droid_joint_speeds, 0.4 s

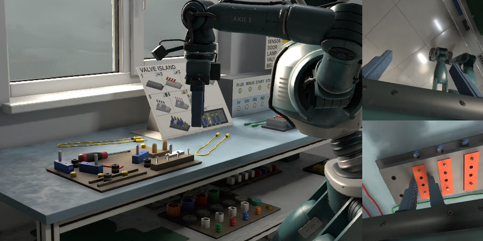R joints 100 124 -97 53 -96 88 149, -23 -785 54, -1 0 -100, 64 77 0, 21. L joints -5 116 21 114 119 -93 30, 348 370 259, 0 0 -100, 0 -100 0, 110. Torso joints 300. Base. Camera 300 1456 475, 7 -98 -21, -100 -8 1

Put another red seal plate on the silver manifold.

[0.00, -0.01, 0.00, -0.01, 0.00, 0.00, 0.00, 0.71, 0.01, -0.01, 0.00, 0.00, 0.00, 0.00, 0.00, 0.00, 0.000, 0.000, 0.000, 0.000]
